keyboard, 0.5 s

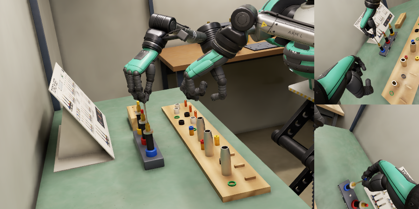R -78 322 1021, -5 100 -1, -74 -5 -67, 0, tips 15 39 125, 24 54 126, 7 52 126, -10 41 61, -21 40 55. L 79 300 851, 1 100 0, 95 -1 -32, 16, tips 17 -25 106, 17 -69 107, 6 -44 74, -10 -40 66, -22 -39 60. Base. Camera 519, -4 32 95, 99 12 0

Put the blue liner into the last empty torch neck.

R> f3 L> x1
